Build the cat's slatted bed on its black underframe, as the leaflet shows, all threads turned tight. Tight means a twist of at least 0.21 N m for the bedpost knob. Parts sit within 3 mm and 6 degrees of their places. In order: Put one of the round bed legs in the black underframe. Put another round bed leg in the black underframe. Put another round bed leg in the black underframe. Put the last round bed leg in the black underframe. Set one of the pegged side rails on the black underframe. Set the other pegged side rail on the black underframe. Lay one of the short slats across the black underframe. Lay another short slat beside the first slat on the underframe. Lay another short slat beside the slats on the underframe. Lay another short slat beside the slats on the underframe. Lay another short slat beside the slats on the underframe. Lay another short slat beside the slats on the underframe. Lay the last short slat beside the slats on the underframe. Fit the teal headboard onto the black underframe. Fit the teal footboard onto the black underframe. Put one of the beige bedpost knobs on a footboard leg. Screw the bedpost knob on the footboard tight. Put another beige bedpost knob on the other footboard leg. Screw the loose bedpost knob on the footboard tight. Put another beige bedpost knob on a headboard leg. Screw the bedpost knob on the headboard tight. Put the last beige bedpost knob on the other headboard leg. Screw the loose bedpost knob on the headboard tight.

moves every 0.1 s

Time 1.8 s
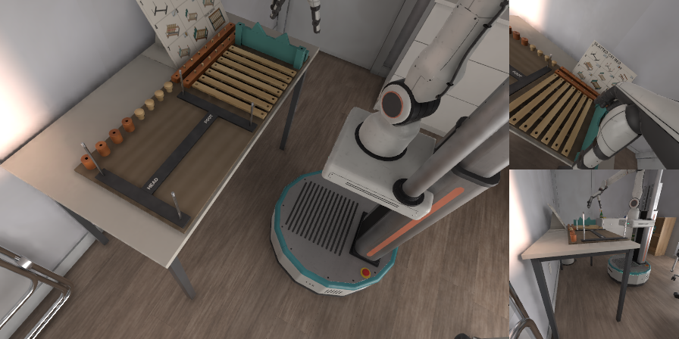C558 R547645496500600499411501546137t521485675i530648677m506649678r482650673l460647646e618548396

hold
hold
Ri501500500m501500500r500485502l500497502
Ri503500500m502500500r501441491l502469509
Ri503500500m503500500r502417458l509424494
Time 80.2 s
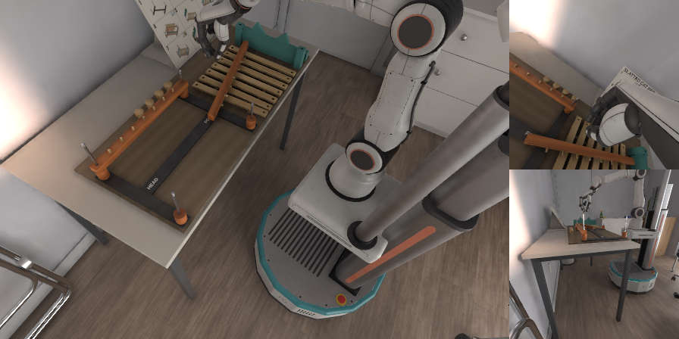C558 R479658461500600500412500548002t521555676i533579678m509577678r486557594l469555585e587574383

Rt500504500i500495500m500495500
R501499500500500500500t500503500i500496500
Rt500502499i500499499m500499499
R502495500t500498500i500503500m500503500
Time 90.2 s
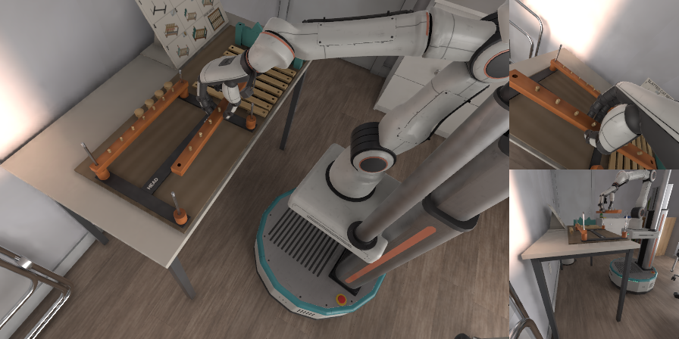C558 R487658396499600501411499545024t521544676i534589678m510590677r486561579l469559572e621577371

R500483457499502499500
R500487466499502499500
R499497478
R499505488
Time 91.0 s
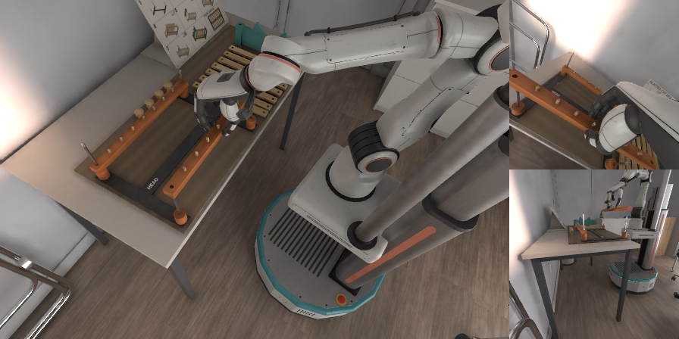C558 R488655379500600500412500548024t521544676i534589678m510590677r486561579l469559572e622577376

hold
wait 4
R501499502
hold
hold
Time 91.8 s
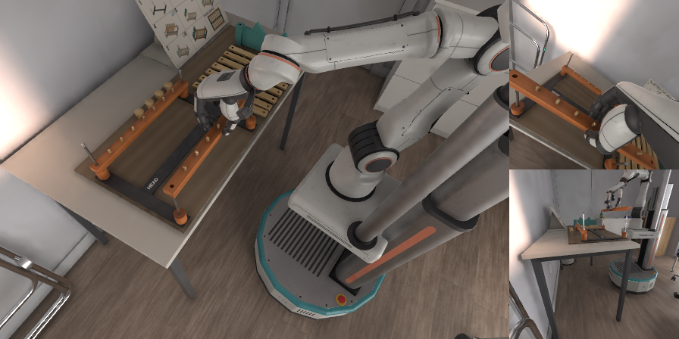C558 R488655380500600500412500547024t521544676i534589678m510590677r486561579l469559572e622577376

hold
R500503500500501501500
R500507500
R501508501
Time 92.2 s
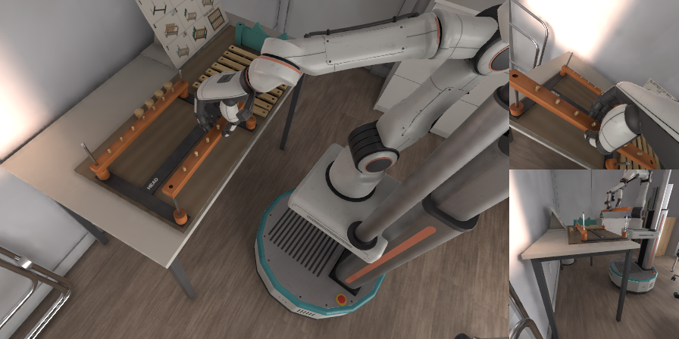C558 R488657380499600500412500548024t521544676i534589678m510590677r486561579l469559572e622577376

R501506501500501500500
R501505501
R500504500
R500502500
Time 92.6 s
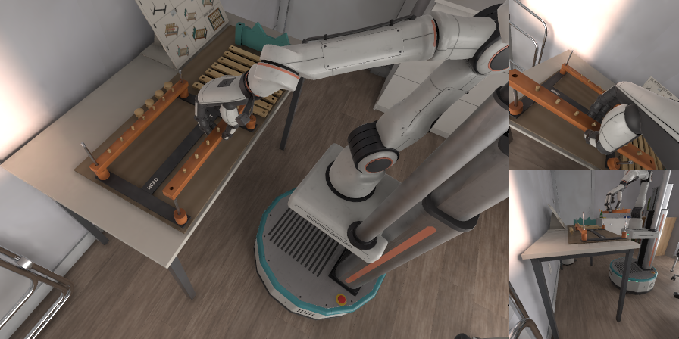C558 R488660380499600500413500549024t521544676i534589678m510590677r486561579l469559572e621577376

hold
R501499501
hold
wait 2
R501509500
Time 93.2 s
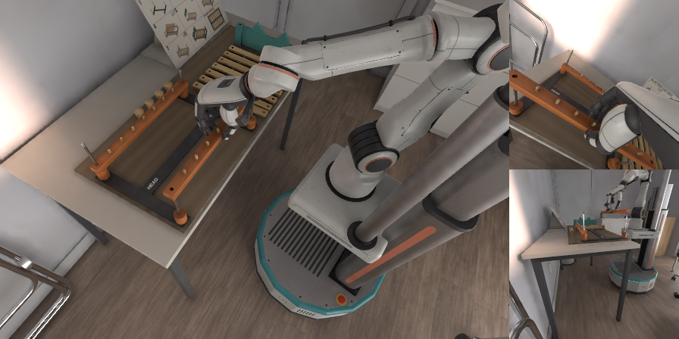C558 R488660380499600500413499549024t521544676i534589678m510590677r486561579l469559572e621577376

R501519500
R501522500
R500519500
R501511500
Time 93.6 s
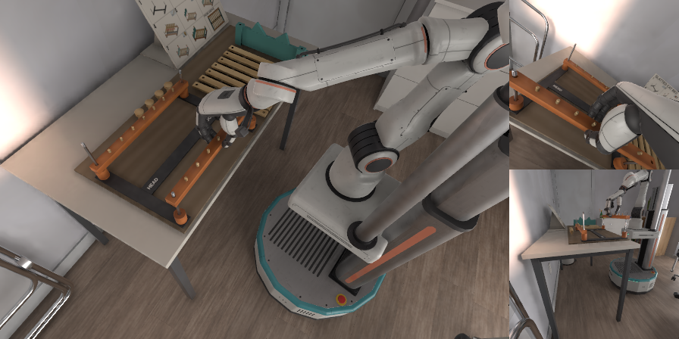C558 R488669380500600500413500549024t521544676i534589678m510590677r486561579l469559572e619576376

hold
hold
hold
R500499501
hold
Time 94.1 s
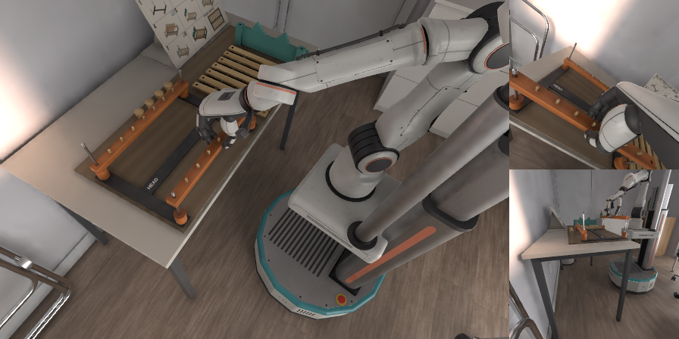C558 R488670380499600500413500549024t521544676i534589678m510590677r486561579l469559572e619576376

hold
hold
R501502500500500501500
R501505500
R500506501
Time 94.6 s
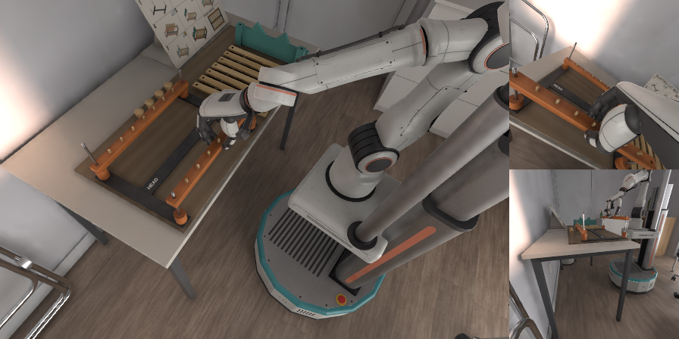C558 R488671380499600500413499549024t521544676i534589678m510590677r486561579l469559572e619576376

R500504501
R501502501
R501500500
hold
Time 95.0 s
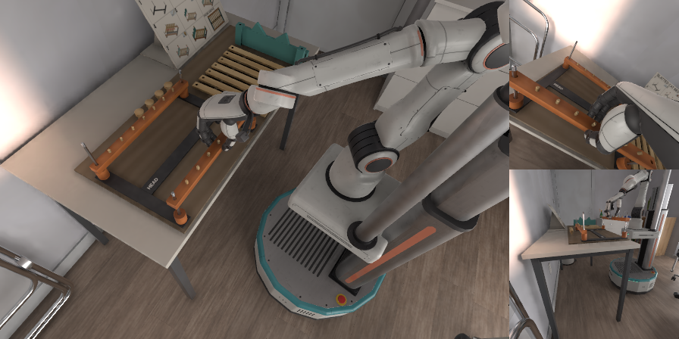C558 R488672380499600500413499549024t521544676i534589678m510590677r486561579l469559572e618576376

hold
hold
R501510500
R501522500
R500532500
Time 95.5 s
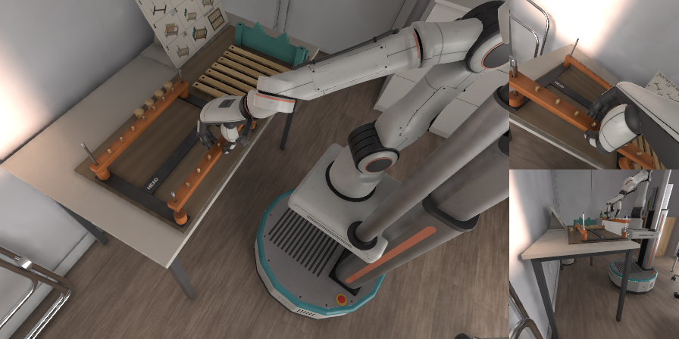C558 R488677379499600500413499549024t521544676i534589678m510590677r486561579l469559572e616575376

R500533500
R501528500
R501518500
R501508500
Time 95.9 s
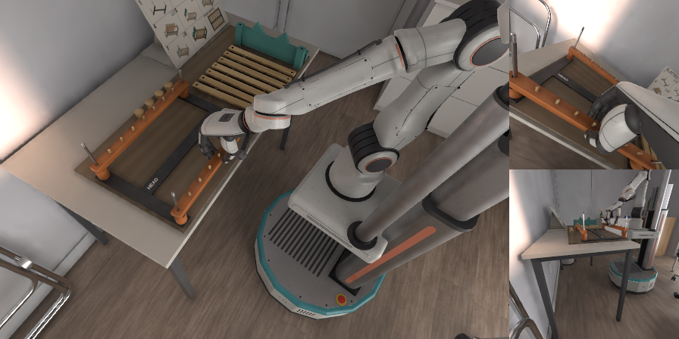C558 R488689379499600500413499549024t521544676i534589678m510590677r486561579l469559572e610574375

hold
R501500500
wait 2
Rt502516496i499492498m499492497
R501499501t500499500i500499500m500499500
Ri500501500m500501500
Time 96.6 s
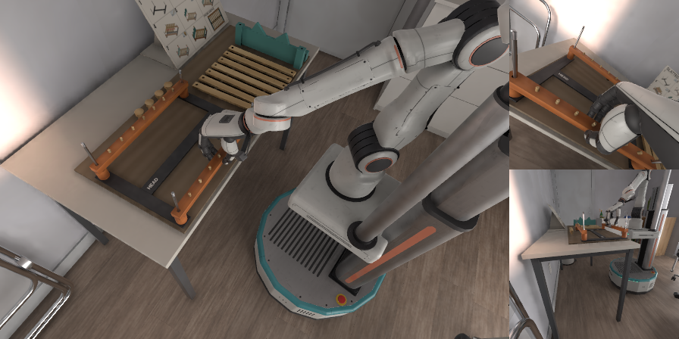C558 R488690379499600500413499549026t521543676i534590678m509590678r486561579l469559572e610574375

Rt500499500i500502500m500502500
Rt500499500i500502500m500502500
Rt500498500i500503500m500503500
Rt500496500i500503500m500503500
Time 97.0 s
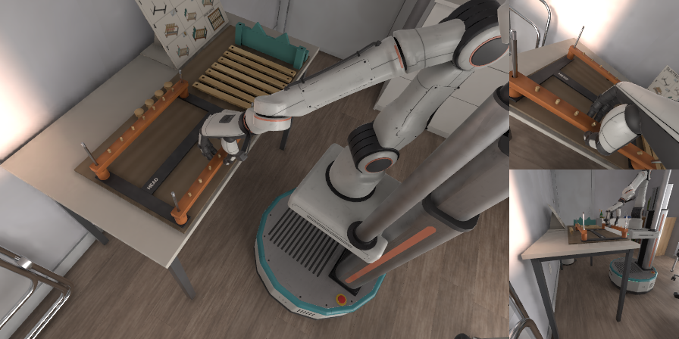C558 R488690379499600500413499549032t521541676i534593678m509594678r486561579l469559572e610574375

Rt500497500r500499501l500499501
R500498501t500498500i500502500r500498506l501498505
R500489501t500499500m500501500r500498505l501498504
R501479503500502500500t501502500i499498500m499498500r500498512l501497511
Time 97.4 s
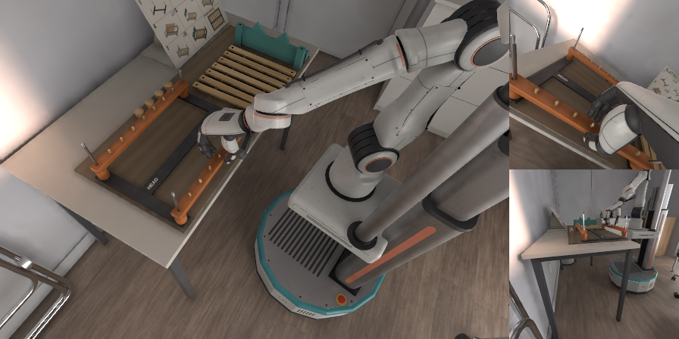C558 R488686380498600500413499549037t521538676i534595678m509596678r486559585l469557577e611574375

R502473511500506500500t501504500l501498508
R503474521500511500500t501501500m500498500r500499507
R504482534501518500500t500504499i500498499m500498499
R505493544501524499500t501511498i499494499m500494498r500500496l501501497
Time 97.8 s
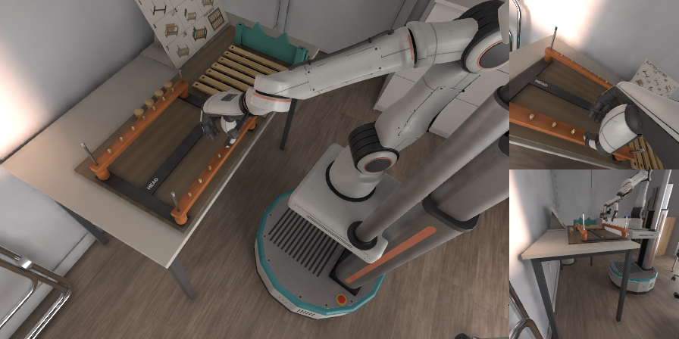C558 R489677391498600500425498566029t522542676i533592677m509592677r486557593l470555584e615575375

R505501550501528499500t500500501i500499500m500499500r500500501l500501500
R505505552502530500500t500503500i500498500m500498500r500500498l500501499
R505506551502530500500t499493502i501504501m500504502r500500503l500500502
R505506552502530499500m500503501
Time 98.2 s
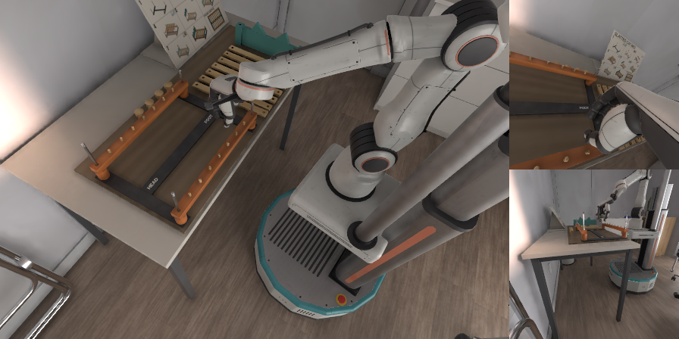C558 R490679412499600501460499592028t521543676i534591678m509592678r486557593l470556584e605574374

R505506553503529499500t500495501r500500502
R505506553503529499500t500498500
R505506552503530499500
R505506552503530499500
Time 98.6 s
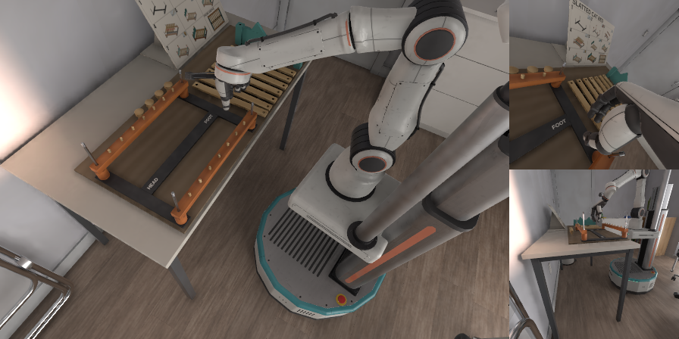C558 R491681435500600503503497600032t521540677i534593678m509593678r486557594l470556584e588574376

R505507552502529499500
R505510549502527500500
R504518540502523500500
R503525528502516499500
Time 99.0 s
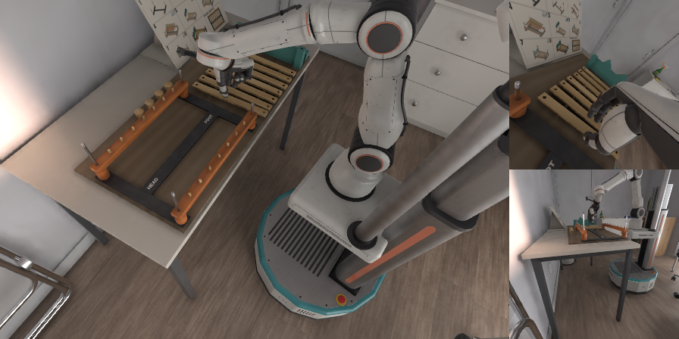C558 R492687454502600503539496592033t521540677i534593678m509594678r486557594l470556584e571578384

R502526515502509499500
R502523507
R502512502
R502504500
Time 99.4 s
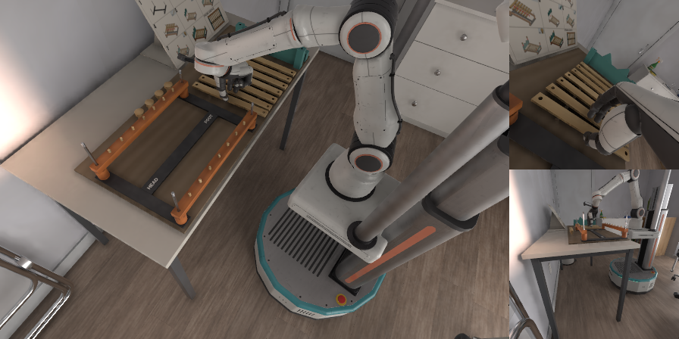C558 R492695457503600504544495590033t521540677i534593678m509594678r486557594l470556584e564581388

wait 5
R501499499
hold
hold
hold
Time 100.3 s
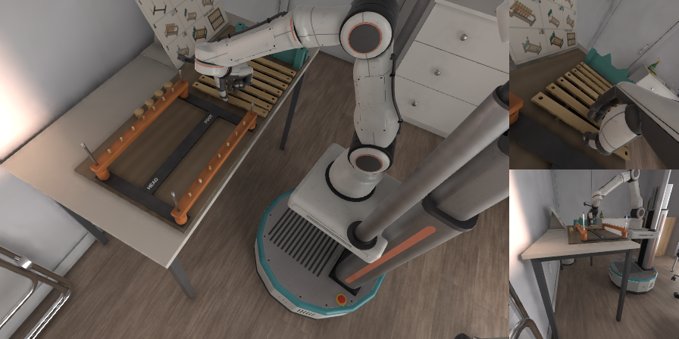C558 R492695456503600505544494590033t521540677i534593678m509594678r486557594l470556584e564581388

R500505499
R500511499
R502510501500501500500
R504504504
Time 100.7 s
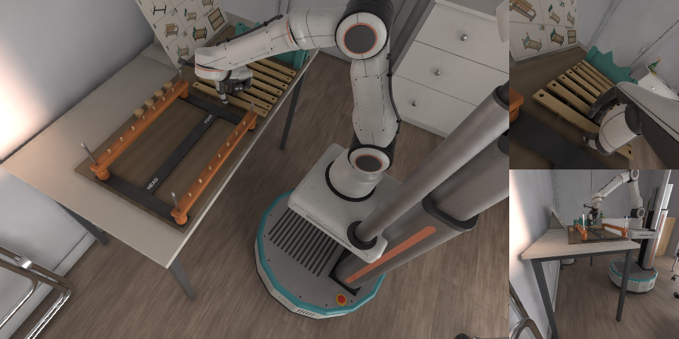C558 R492699457503600505544494589032t521540677i534593678m509594678r486557594l470556584e562582388

R504501505
hold
R499500497
R496500491
